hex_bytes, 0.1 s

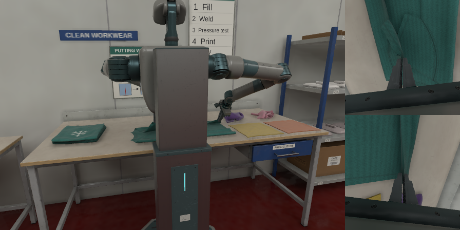R 357 442 1580, -12 79 60, -17 -61 77, 4. L -123 383 1374, -7 93 36, 19 37 -91, 4. Base. Camera 1285, 0 24 97, 100 2 0

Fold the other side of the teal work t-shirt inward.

8007D280A7C4800801FFF80589585B8328007FFFFF800800800
